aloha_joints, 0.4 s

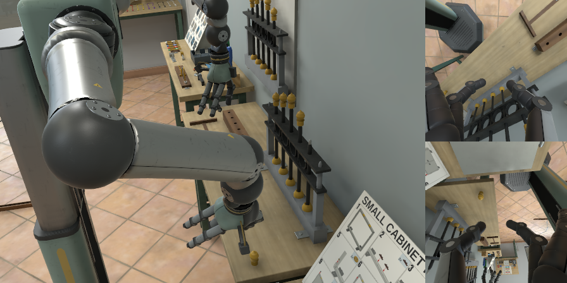R joints 74 89 -107 124 -46 8 -60, 320 -298 997, 1 51 -86, -100 1 -1, 36, tips 0 -28 145, 23 102 129, 0 26 147, -23 103 129. L joints 109 45 -123 126 -67 0 31, 421 220 1075, 1 0 -100, 71 71 0, 37, tips 0 28 145, 23 -103 129, 0 -26 147, -23 -102 129. Torso joints 911. Base. Camera 178 -1009 1618, 14 87 -48, 98 -20 -8
[1.911, 0.794, -2.147, 2.194, -1.162, -0.002, 0.546, 0.29, 0.000, 0.028, 0.145, 0.023, -0.103, 0.129, 0.000, -0.026, 0.147, -0.023, -0.102, 0.129, 1.294, 1.556, -1.875, 2.171, -0.802, 0.136, -1.053, 0.29, 0.000, -0.028, 0.145, 0.023, 0.102, 0.129, 0.000, 0.026, 0.147, -0.023, 0.103, 0.129, 0.911, 0.000, 0.000, 0.000]

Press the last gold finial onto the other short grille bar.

[1.915, 1.097, -2.247, 2.246, -1.182, -0.108, 0.290, 0.29, 0.000, 0.028, 0.145, 0.023, -0.102, 0.129, 0.000, -0.026, 0.147, -0.023, -0.102, 0.129, 1.268, 1.377, -1.913, 2.164, -0.777, -0.103, -0.793, 0.29, 0.000, -0.028, 0.145, 0.023, 0.102, 0.129, 0.000, 0.026, 0.147, -0.023, 0.103, 0.129, 0.910, 0.000, 0.000, 0.000]
